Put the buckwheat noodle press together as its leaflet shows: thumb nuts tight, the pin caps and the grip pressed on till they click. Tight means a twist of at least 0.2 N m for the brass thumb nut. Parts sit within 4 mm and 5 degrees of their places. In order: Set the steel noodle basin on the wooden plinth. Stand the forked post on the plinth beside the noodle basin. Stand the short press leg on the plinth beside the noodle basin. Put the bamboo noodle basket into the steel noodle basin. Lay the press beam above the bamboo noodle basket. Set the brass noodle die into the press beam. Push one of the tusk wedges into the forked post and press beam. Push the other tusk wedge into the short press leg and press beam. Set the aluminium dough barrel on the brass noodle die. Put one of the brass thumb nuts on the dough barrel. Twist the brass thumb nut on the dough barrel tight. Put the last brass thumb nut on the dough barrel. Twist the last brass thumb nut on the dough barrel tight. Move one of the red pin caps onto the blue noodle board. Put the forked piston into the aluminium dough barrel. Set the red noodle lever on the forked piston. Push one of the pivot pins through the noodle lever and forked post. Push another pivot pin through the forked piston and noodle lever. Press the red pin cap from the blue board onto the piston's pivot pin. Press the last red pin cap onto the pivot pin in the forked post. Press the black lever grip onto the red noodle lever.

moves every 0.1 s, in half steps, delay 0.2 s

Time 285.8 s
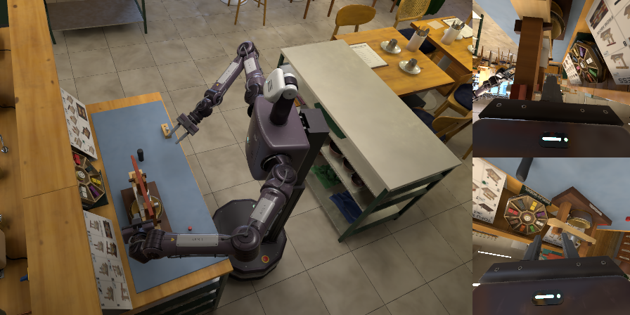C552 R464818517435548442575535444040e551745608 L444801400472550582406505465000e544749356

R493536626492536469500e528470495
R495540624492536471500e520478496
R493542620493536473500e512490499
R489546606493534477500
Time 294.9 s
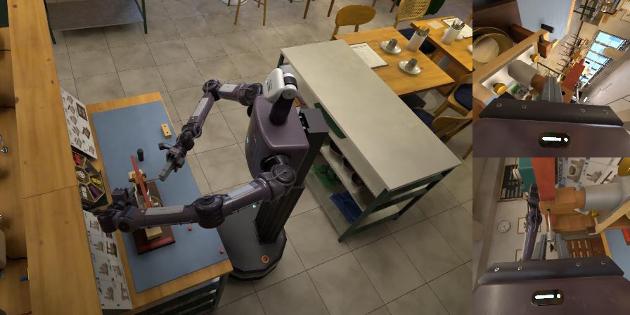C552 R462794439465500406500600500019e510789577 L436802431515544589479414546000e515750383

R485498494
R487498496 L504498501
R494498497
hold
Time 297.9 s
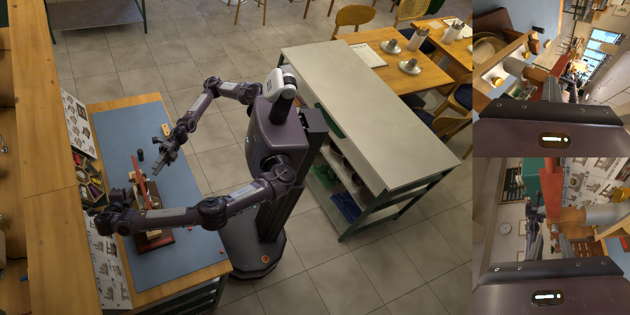C552 R454792445464500407500600500032e511786580 L437785423510540591492409541000e523742373

L578400498507502527500
L580404498505502528500
L582406498505502528500
L588412495503502528500
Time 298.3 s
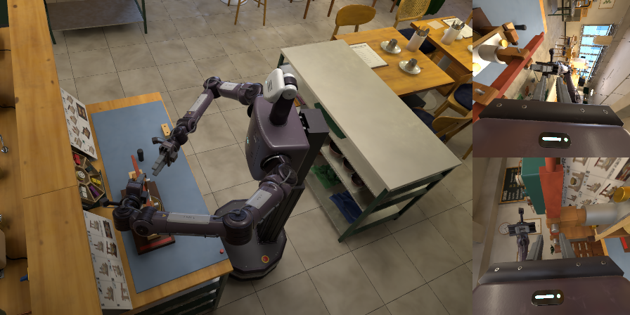C552 R454792445464500407500600500032e511786580 L453763422504535593512407535033e544731360

L594420492503502528500
L604434491501502528500
L607464487499502528500e603532473
L605508483497502529500e590568475
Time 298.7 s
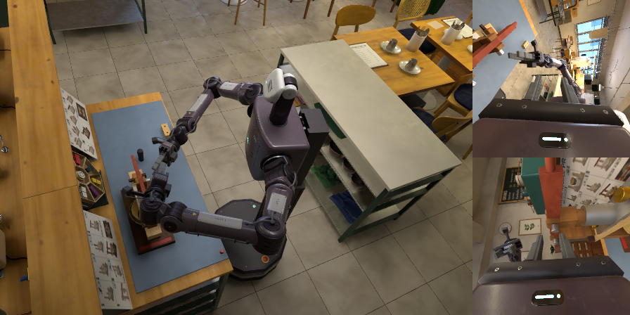C552 R454792445464500407500600500032e511786580 L472745420497533594532411532038e568728353

L592554481495504529500e566590480
L568590481495506529500e543590487
L544612482493506527500
R500500502 L529622486491506527500
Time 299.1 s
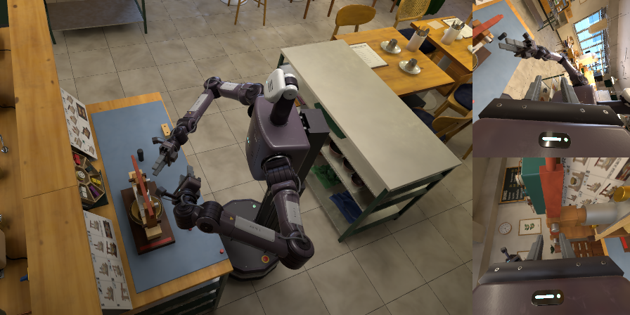C552 R455792445464500407500600500032e510786580 L494750417490533594552421533038e584747348

L521622489492506529500e525536503
L517622490490506530500e523514503
L513626490488506530500
L507626491490506530500
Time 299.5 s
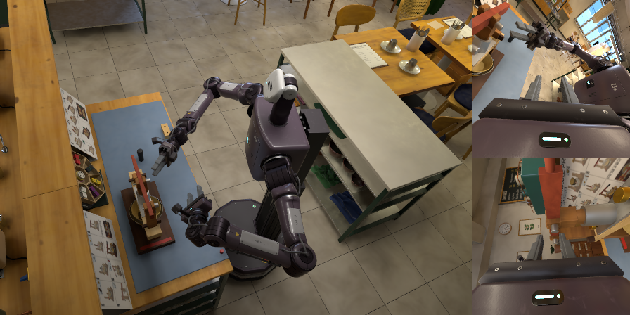C552 R454792445464500407500600500032e510786580 L499776413487535593569436534038e590757349

L503624492488508530500
L503624492485510528500
L501624494485508528500
L501624496486510530500
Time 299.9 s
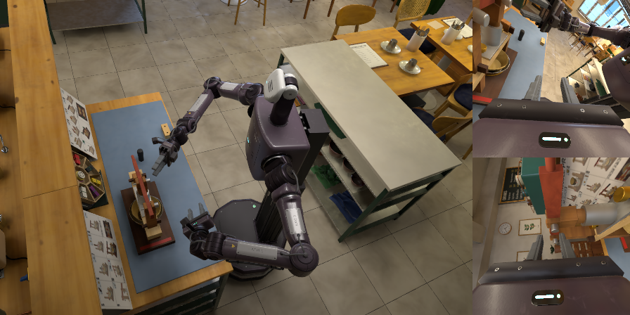C552 R454792445464500407500600500032e510786580 L500804411483539591583456534038e589756348

Re498498498 L500622498486512530500e447500496
L498620500485512528500e440512501
L497624504485512528500e434524502
L497600508487510522500
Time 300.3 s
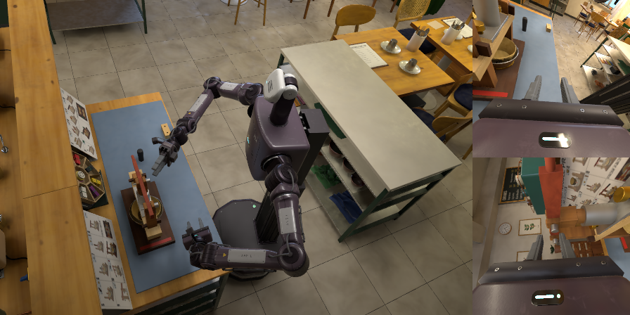C552 R454792445464500407500600500032e510786580 L499830410482544588593479530038e578755348

L497574510488508518500
L498554512492506513500
L499534512493504509500
L501514508
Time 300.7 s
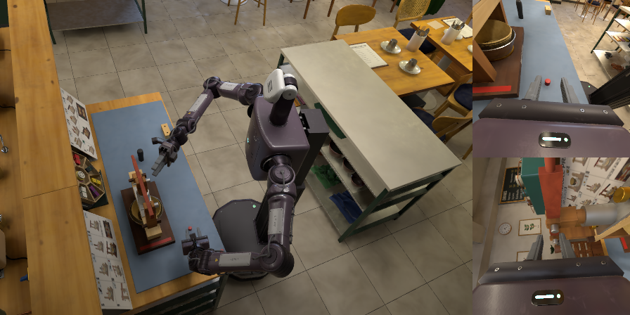C552 R454792445464500407500600500032e510786580 L498852411482549585597496523038e568760349

hold
L502498502
hold
hold
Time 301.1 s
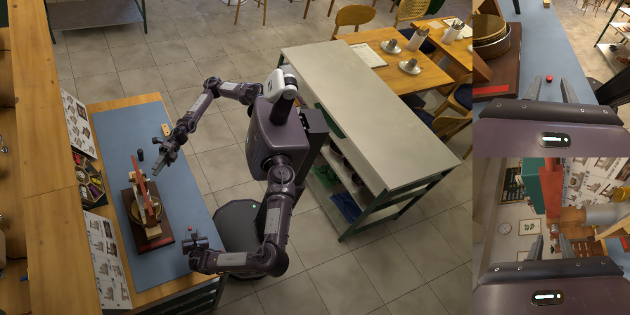C552 R454792445464500407500600500032e510786580 L498855412481550584598500522038e567761349

hold
R500498504 L498500500
hold
L500498502
R502500504
hold
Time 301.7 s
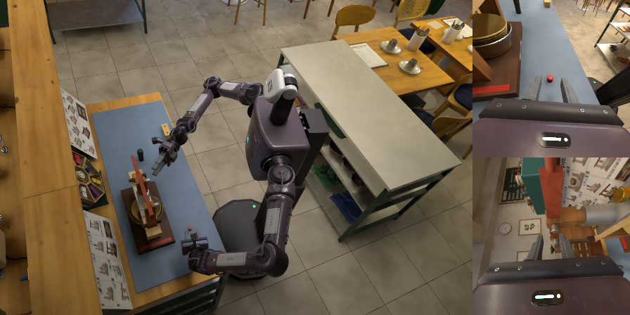C552 R454792446464500407500600500032e510786580 L498855412481550584598500522038e567761349

hold
L498510512
L493528527
L493540537
R500498502 L493544541
L494540537500500502500
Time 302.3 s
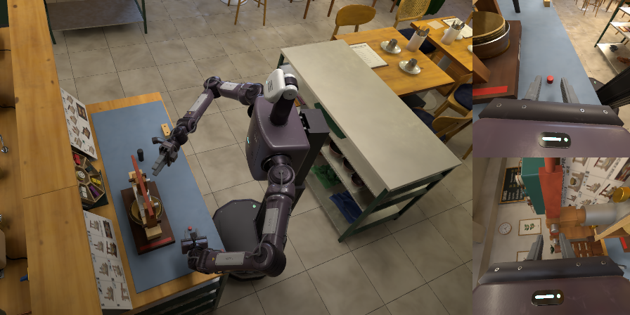C552 R454792446464500407500600500032e510786580 L496860416481550584598500522038e562764350

L495530527
L498516516
hold
hold
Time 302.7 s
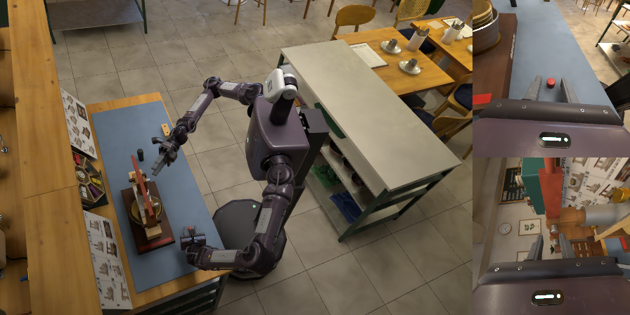C552 R454792446464500407500600500032e510786580 L495868423481550585598500522038e556769353

L502498500500500500462
hold
hold
hold
hold
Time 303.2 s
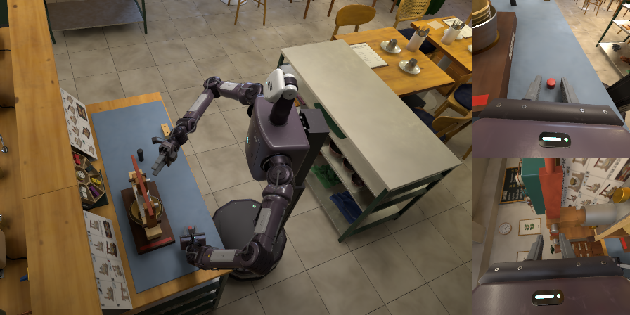C552 R454792446464500407500600500032e510786580 L495868423481550585598500522031e556769353

hold
hold
hold
R514502498500490500468 L502474502
R525506493500478500500 L502448502
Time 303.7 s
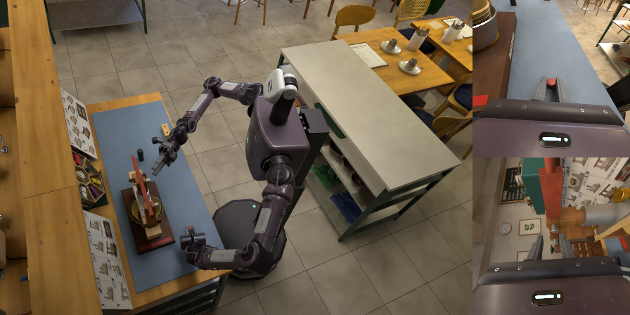C552 R454792446464500407500600500032e510786580 L495868423481550585598500522017e556769353

R527508491500470502500 L506434501500498496500
R525508487500468500500 L510426503501498492500
R512504486500476500500 L515410504504496483500
R501500490500486500500 L521396505505492471500
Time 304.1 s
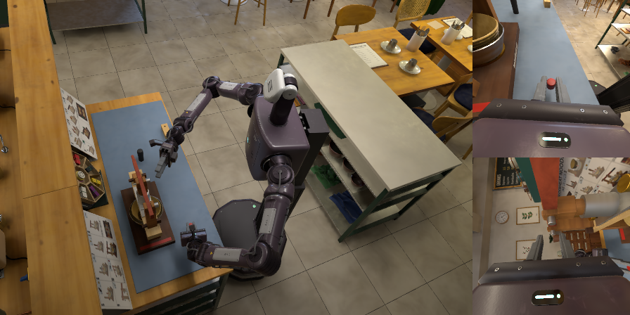C552 R459794443484500401500600500019e508785578 L496855423481551584597497523017e564763350

R500498496500492500500 L523384507506490463500
R502498500 L525378509507490459500
L523376509509490457500
L519374510508488453500
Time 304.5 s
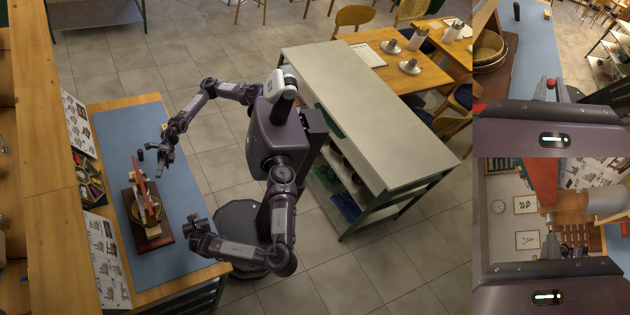C552 R459794441491500400500600500000e506784576 L500830424488551585591472530017e577756348

L515372508508488449500
L513372508508488449500
L507372509510486448500
L501372510510486448500
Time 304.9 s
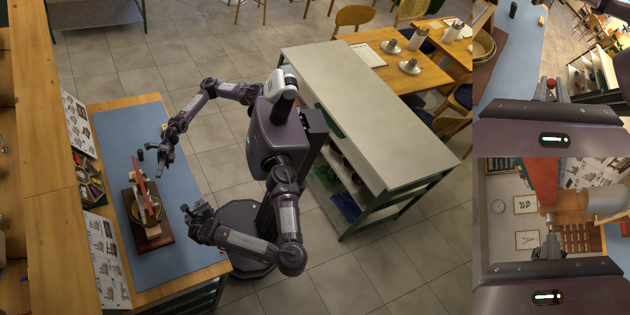C552 R459794441491500400500600500000e506784576 L504802425498549587571440536017e582753348

L489372511510488448500e466478502
L475374511510488448500e452472502
L453384512508486451500
L431400513508486451500
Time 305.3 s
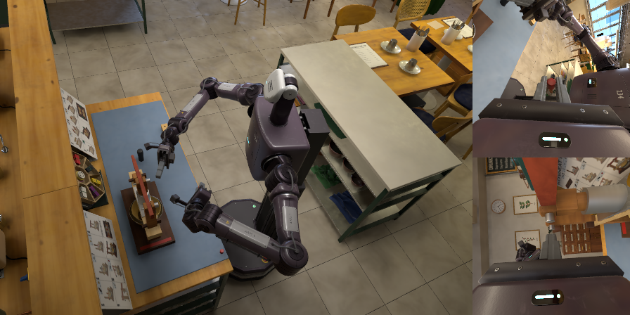C552 R459794441491500400500600500000e506784576 L501774427506542590538415537017e577749348

L408422509508488455500
L392448509507488459500
L384478508506488463500
L382504507506490469500
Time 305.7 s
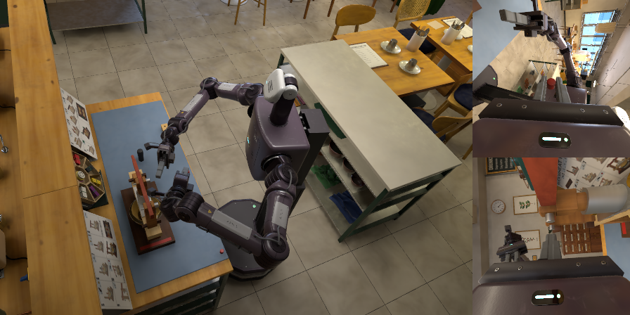C552 R459794441491500400500600500000e506784576 L482757428511534593503406534017e557742352

L384528504504494479500
L385544502501496492500
L391558499
L399574498
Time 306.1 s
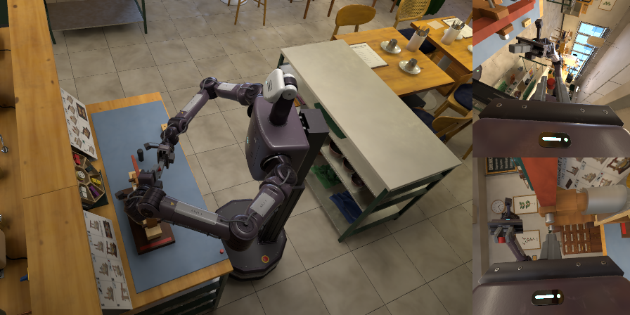C552 R459794441491500400500600500000e506784576 L456762429512530595485406531017e533737365

L409586497
L419592498e421570594
L441588499e438582586
L462580503e452588588
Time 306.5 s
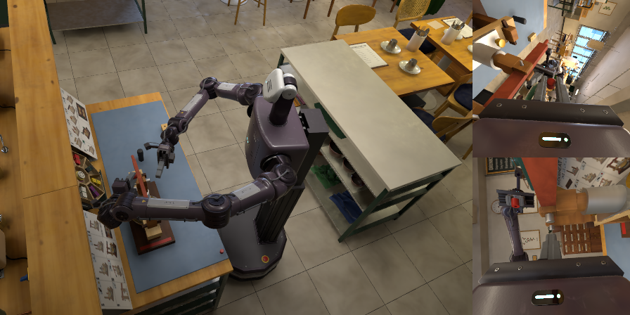C552 R459794441491500400500600500000e506784576 L434779428512530595486406532017e515745384

L487564508e476564549
L514546514e505526495
L521526509e510508481
L515508504
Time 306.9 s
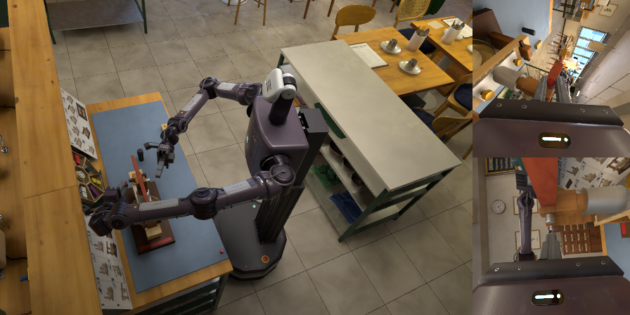C552 R458794442491500400500600500000e506784576 L429793429512530595486406532017e510755391

hold
hold
hold
hold
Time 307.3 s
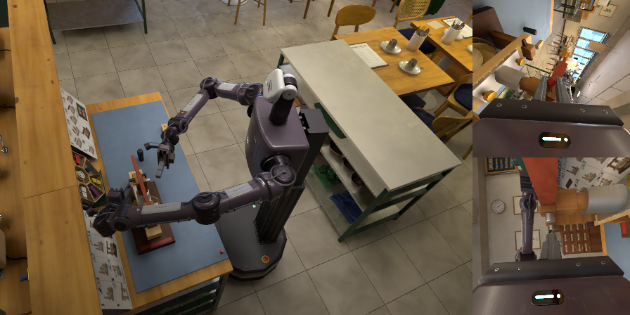C552 R459794441491500400500600500000e506784576 L430794430511530595486406531017e511755389

L508498501
R504498498 L510498501
L510498501
hold
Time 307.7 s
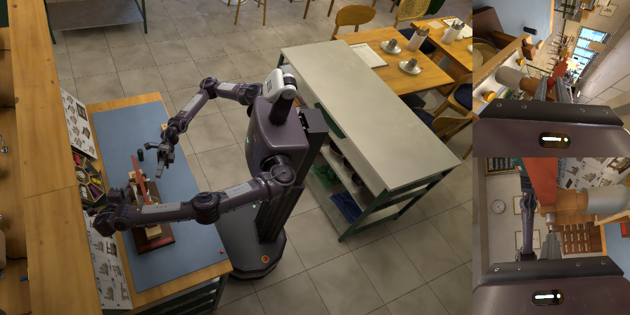C552 R459794441491500400500600500000e506784576 L431795430511530595486406532017e512755388

hold
hold
R493498491
R484498482 L508498503
R479498480 L513498504500502500500
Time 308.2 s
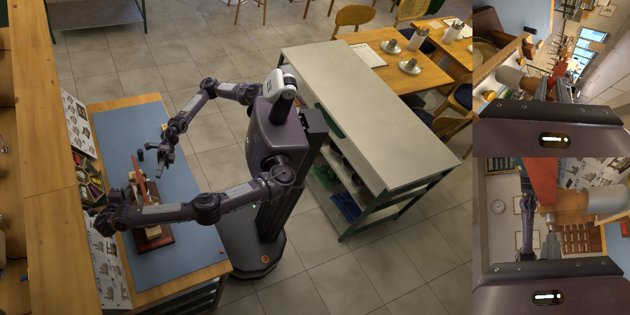C552 R459794441491500400500600500000e505785575 L431795430511530595486406532017e512755388

R482498484 L517496506500504500500
R491498491 L519498510
R500498498 L519498508
L517496506
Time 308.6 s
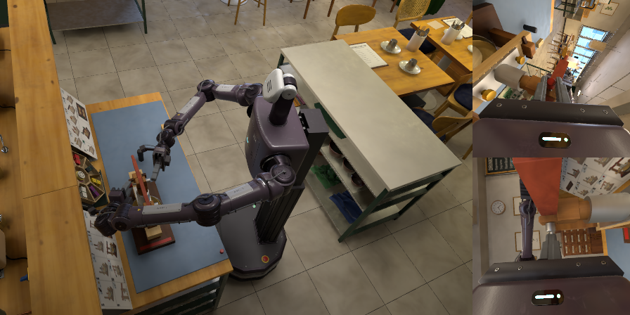C552 R454794437491500400500600500000e503785571 L433795431513530594486406532017e513753386

hold
hold
hold
hold
